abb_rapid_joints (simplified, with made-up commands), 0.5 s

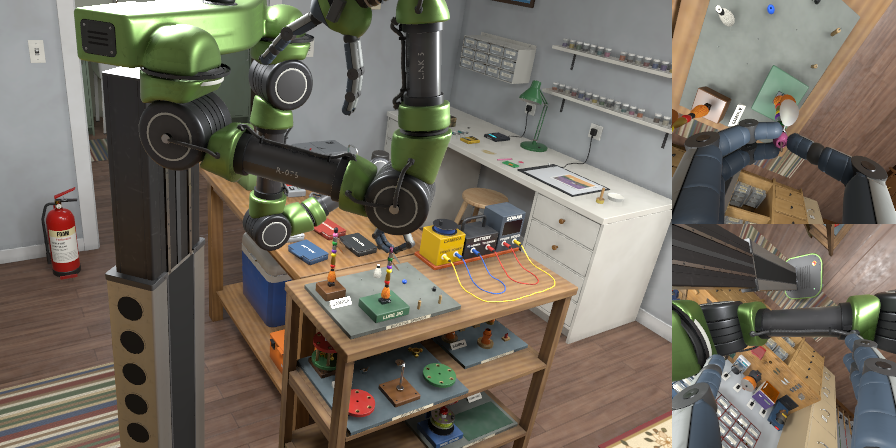R joints 0 77 113 0 110 1, 307 -206 1678, -37 -2 -93, 93 -1 -37, 126, tips 0 -75 145, 12 74 147, -12 74 147. L joints 46 -8 124 38 -93 124, 386 425 1077, 4 -2 -100, 94 -34 5, 4, tips 0 11 129, 12 -10 130, -12 -11 131. Torso joints 821. Base. Camera 586 -1089 1884, -22 87 -44, 96 28 8
T_ROB_R: MoveAbsJ [-0.4,76.9,112.6,0.1,109.6,0.8], v10, fine, tool0;
T_ROB_R: g_MoveTo 126.1;
T_ROB_R: Set_thumb [0.0,-75.3,145.4];
T_ROB_R: Set_index [11.5,73.6,146.7];
T_ROB_R: Set_middle [-11.5,73.6,146.7];
T_ROB_L: MoveAbsJ [45.7,-8.2,123.9,38.4,-93.2,124.5], v10, fine, tool0;
T_ROB_L: g_MoveTo 4.5;
T_ROB_L: Set_thumb [0.0,10.8,129.2];
T_ROB_L: Set_index [11.5,-10.4,130.4];
T_ROB_L: Set_middle [-11.5,-11.1,130.6];
Set_torso [820.7];
Set_base [0.0,0.0,0.0];

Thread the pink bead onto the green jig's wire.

T_ROB_R: Set_thumb [0.0,-74.9,145.6];
T_ROB_L: g_MoveTo 8.1;
T_ROB_L: Set_thumb [0.0,13.2,129.8];
T_ROB_L: Set_index [11.5,-12.5,130.8];
T_ROB_L: Set_middle [-11.5,-13.2,130.7];
Set_base [0.0,-0.2,0.0];
